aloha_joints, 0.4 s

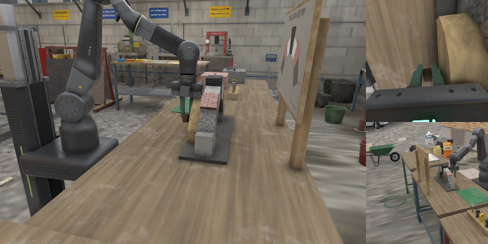R joints -13 25 92 1 63 105, 499 34 64, -1 1 -100, 100 -4 -1, 20. Torso joints 329. Base. Camera 654 -828 333, -18 93 -32, 98 19 1
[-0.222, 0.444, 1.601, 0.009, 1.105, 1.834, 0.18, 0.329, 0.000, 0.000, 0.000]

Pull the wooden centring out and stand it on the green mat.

[-0.240, 0.395, 1.667, 0.007, 1.094, 1.859, 0.00, 0.329, 0.000, 0.000, 0.000]
